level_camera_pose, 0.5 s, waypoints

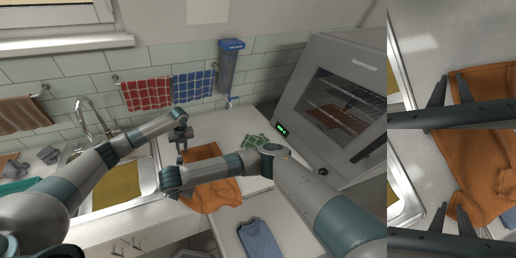R -50 695 277, 8 97 23, 95 0 -32, 27. L -65 698 515, 0 100 -1, 96 0 28, 27. Base. Head 8 45. Camera 1628, 0 71 71, 100 0 0
R488674319508597523595500468027 L484674379500600499596500528027 B500500500 E500500

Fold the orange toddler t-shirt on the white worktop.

R488675319 L484676379
